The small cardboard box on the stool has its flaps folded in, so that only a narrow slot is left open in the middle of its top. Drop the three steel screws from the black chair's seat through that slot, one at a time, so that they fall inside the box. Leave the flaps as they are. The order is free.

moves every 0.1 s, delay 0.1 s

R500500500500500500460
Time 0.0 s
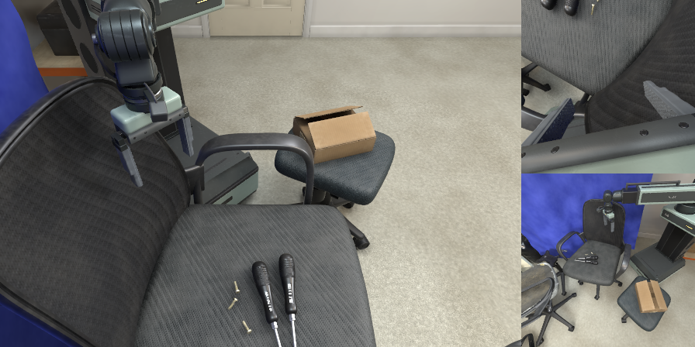C545 R451619372500600500430500429110e445552396

R502500497498501499460
R504499491494502499460
R508498485490503498500
R511497479487503496500
R513494475485504495460
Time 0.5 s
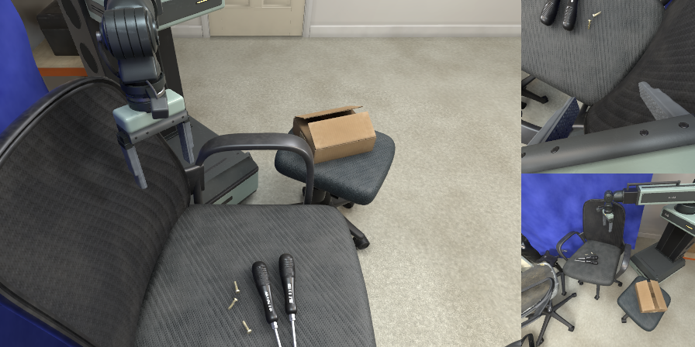C545 R454619367502599489427494431081e445552398

R515492474485505495460
R518490471485505494470
R521488466486506493500
R524488463488507493500
R527489461490508493500
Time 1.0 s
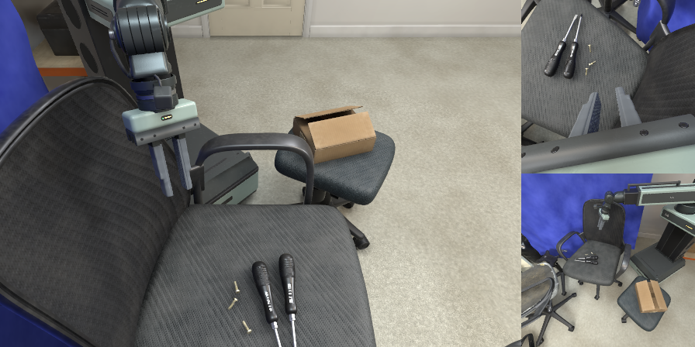C545 R463614350510592463420485442026e448552400

R529491460493508493500
R530493461495508493500
R531493462496508492500
R533492464496509492500
R533489467494509491500
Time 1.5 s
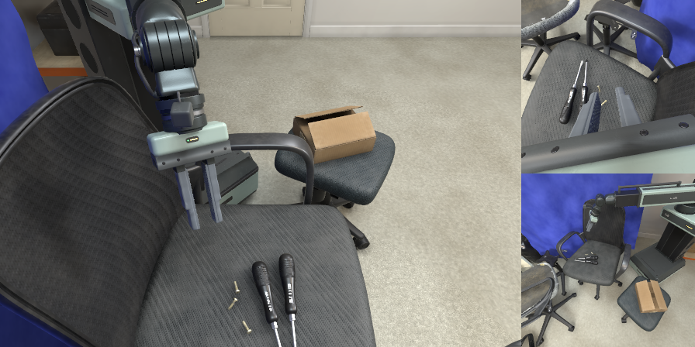C545 R480610329515586452410491457026e459552387

R532485471491508490500
R526484479491506491500
R517487487492504494500
R508491493495502496500
R503495498
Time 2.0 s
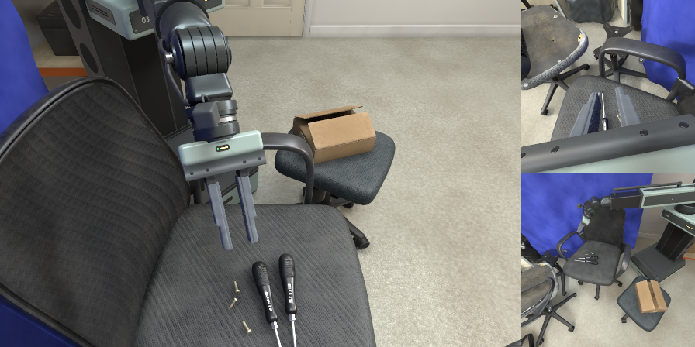C545 R493603317520577439405499469026e470552381

hold
hold
hold
R500501500
R500505500e501505500
R500510500e500511501
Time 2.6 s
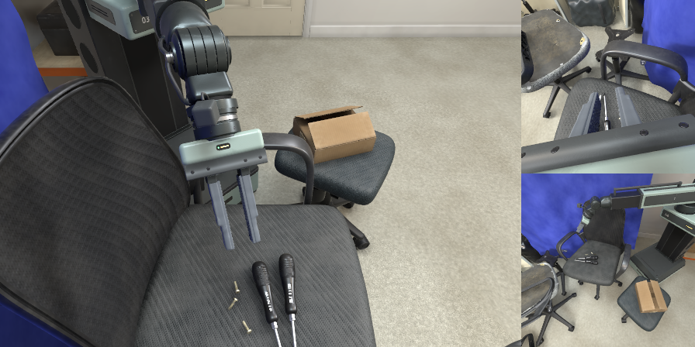C545 R493603317520576438405500469026e469552381

R500515500e500516501
R500520500e501519499
R500524500e501521498
R500528500e502522497
R500527500499500500500e502521497
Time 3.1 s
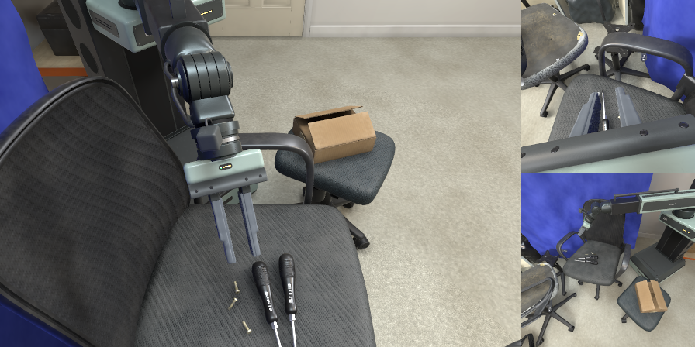C545 R493613317520576439405500469026e470561381

R500526500e501521499
R500524500e500521500
R500524500e500521500
R500525500e500521499
R500525500e501521499
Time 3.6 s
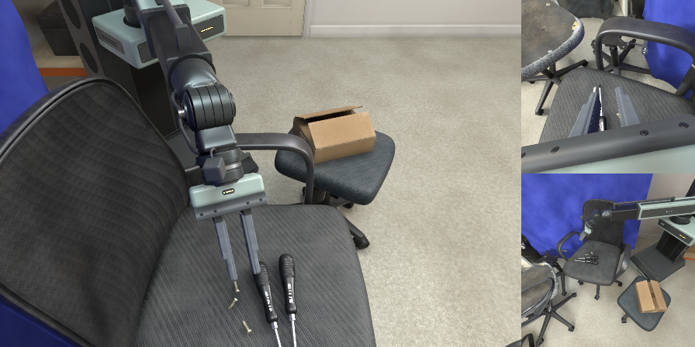C545 R493626317520577439405500469026e470573381

R500525500e500521499
R500524500e500521500
R500524500e500521500
R500525500e500521499
R500526500e501521499
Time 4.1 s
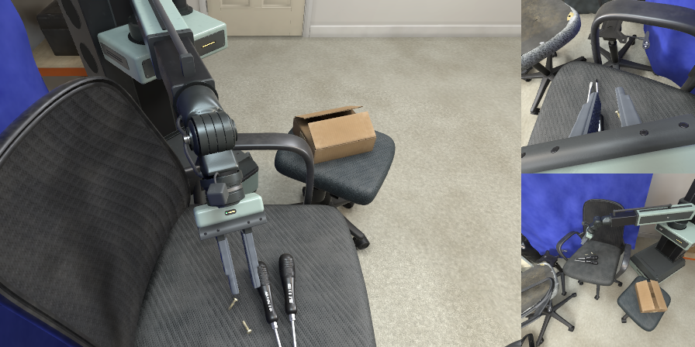C545 R493639317520577439405500469026e470586381

R500525500e500521499
R500524500e500521500
R500525500e500521500
R500524500e500521500
R500523500e500521501
